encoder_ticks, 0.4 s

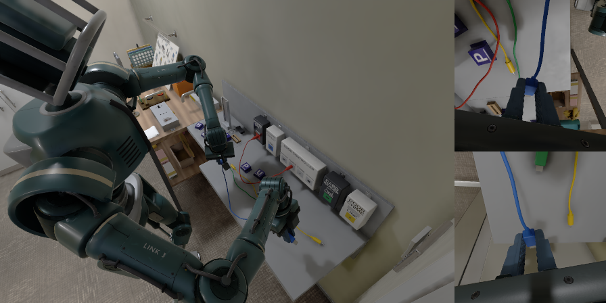R joints 69 37 -91 90 55 -83 112, 512 -226 105, 19 -25 -95, 81 59 0, 16. L joints 82 27 -115 110 -110 84 -8, 365 147 104, 4 31 -95, -99 12 0, 16. Torso joints 479. Base. Camera 331 -515 821, 7 70 -71, 97 -20 -11
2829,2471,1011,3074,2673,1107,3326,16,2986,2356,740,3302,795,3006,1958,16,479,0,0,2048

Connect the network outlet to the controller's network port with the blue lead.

2856,2442,1014,3086,2688,1133,3160,0,3029,2364,744,3297,794,2983,1781,0,479,0,0,2048
